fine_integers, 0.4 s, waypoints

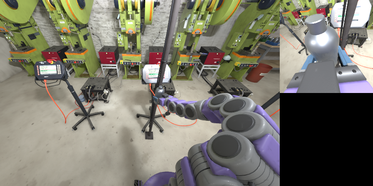R 631 -5 362, 83 36 -42, 39 -92 0, 69. Base. Head 0 42. Camera 57 144 919, 74 0 -67, 0 -100 0
63141,-540,36215,-24302,-4944,-15444,6854,0,0,0,5,7313

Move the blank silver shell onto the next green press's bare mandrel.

63132,-652,36247,-24272,-4921,-15449,5876,2068,-3168,0,-6,7315
